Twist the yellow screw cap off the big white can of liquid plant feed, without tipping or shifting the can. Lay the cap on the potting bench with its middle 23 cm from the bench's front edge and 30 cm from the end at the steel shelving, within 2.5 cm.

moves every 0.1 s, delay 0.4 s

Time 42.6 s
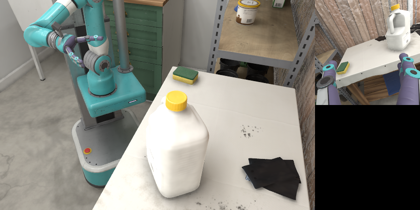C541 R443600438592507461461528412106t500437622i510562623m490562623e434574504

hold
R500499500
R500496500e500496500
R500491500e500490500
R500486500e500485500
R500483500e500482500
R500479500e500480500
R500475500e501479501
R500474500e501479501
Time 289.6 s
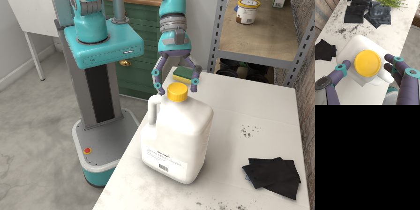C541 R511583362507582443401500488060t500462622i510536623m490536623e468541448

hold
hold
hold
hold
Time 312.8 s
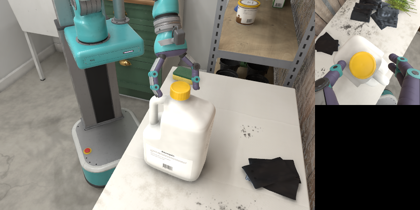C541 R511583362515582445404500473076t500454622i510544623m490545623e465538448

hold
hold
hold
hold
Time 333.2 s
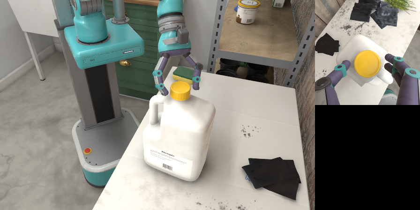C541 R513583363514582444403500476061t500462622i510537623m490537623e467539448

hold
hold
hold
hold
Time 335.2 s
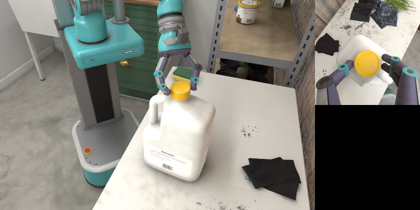C541 R513583363514582444403500476047t500469622i510531623m490531623e467539448

Rt500527491i500481495m500481495
Rt500531487i500476492m500477492
Rt500530488
R500503499t500531487i500475491m500475492
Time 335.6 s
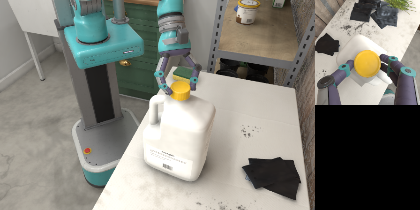C541 R513583363514582444403500476043t500469622i510527624m490527623e467539448

R500505499
R500507499i500475492
R500508498
hold
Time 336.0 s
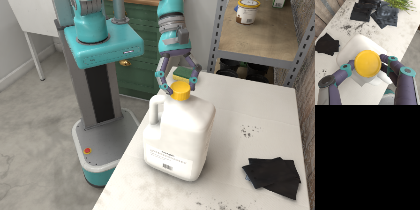C541 R513583363513582444403500476039t500473622i510527623m490526623e467539448

hold
hold
hold
hold
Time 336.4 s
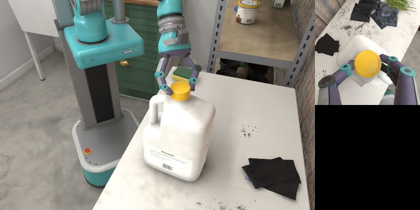C541 R513583363514581444403500476039t500473622i510526623m490526623e467539448

hold
hold
hold
hold
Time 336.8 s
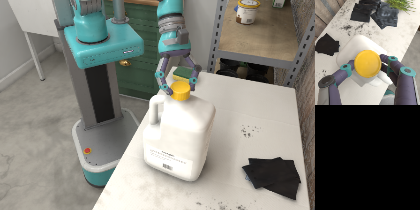C541 R513583363514581444403500476039t500473622i510526623m490526623e467539448

hold
hold
hold
R500507498501498500500
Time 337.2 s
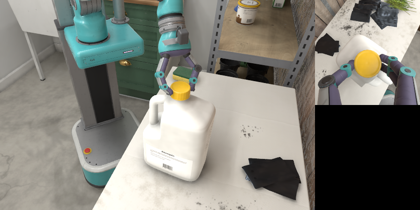C541 R513583363514581444403500476039t500473622i510526623m490526623e467539448

R499507498501495500500
R499507498501493500500
R499507497501494500500
R499507497501496500500
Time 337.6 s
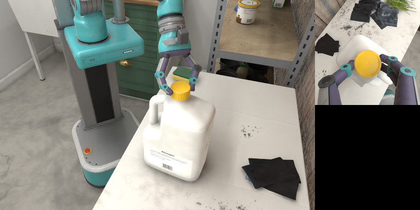C541 R513583363514581444403500476039t500473622i510526623m490526623e467539448

Rm500477493
hold
R500507496
hold
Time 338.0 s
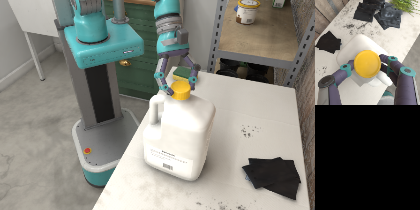C541 R513583364518582445405500469039t500472622i510526623m490526622e465537449

hold
hold
hold
hold
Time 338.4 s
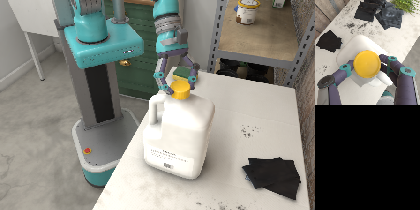C541 R513583364519582445405501468039t500472621i510526623m490526622e465537449

hold
R502508495
hold
hold
